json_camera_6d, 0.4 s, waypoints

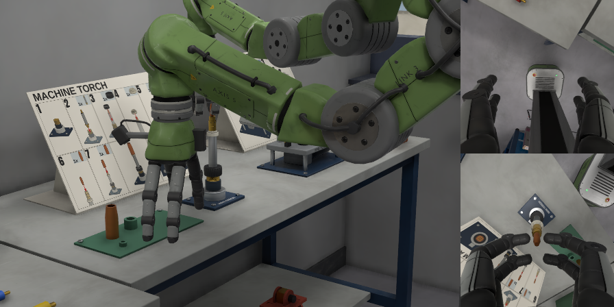R -59 -89 1767, 1 97 24, 19 24 -95, 18, tips 18 -17 130, 18 17 130, -18 16 130, -18 -16 130. L -83 93 1148, 1 97 25, 21 -24 95, 126, tips 18 74 147, 18 -74 147, -18 -74 147, -18 74 147. Base. Camera 1363, -1 -97 -25
{"right": {"position": [-0.059, -0.089, 1.767], "rotation": [0.982, -0.053, 0.180, 0.187, 0.239, -0.953], "gripper": 0.018, "thumb": [0.018, -0.017, 0.130], "index": [0.018, 0.017, 0.130], "middle": [-0.018, 0.016, 0.130], "ring": [-0.018, -0.016, 0.130]}, "left": {"position": [-0.083, 0.093, 1.148], "rotation": [-0.978, -0.042, 0.205, 0.209, -0.244, 0.947], "gripper": 0.126, "thumb": [0.018, 0.074, 0.147], "index": [0.018, -0.074, 0.147], "middle": [-0.018, -0.074, 0.147], "ring": [-0.018, 0.074, 0.147]}, "base": [0.000, 0.000, 0.000]}

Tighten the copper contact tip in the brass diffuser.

{"right": {"position": [-0.049, -0.085, 1.754], "rotation": [0.389, -0.227, 0.893, 0.921, 0.091, -0.378], "gripper": 0.018, "thumb": [0.018, -0.017, 0.130], "index": [0.018, 0.017, 0.130], "middle": [-0.018, 0.016, 0.130], "ring": [-0.018, -0.016, 0.130]}, "left": {"position": [-0.083, 0.094, 1.148], "rotation": [-0.978, -0.044, 0.205, 0.210, -0.246, 0.946], "gripper": 0.126, "thumb": [0.018, 0.074, 0.147], "index": [0.018, -0.074, 0.147], "middle": [-0.018, -0.074, 0.147], "ring": [-0.018, 0.074, 0.147]}, "base": [0.000, 0.001, 0.000]}
